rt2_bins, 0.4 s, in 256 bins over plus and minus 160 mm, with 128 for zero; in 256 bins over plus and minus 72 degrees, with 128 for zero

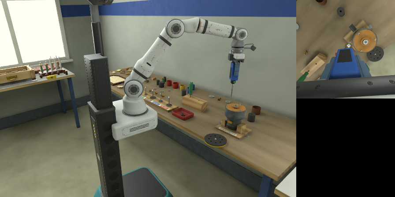R 614 -258 1105, 1 0 -100, -50 -87 0, 42. Base. Camera -445 -1104 1484, 44 81 -39, 87 -49 -4

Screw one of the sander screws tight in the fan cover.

0 128 76 134 128 128 128 181 128 128 128
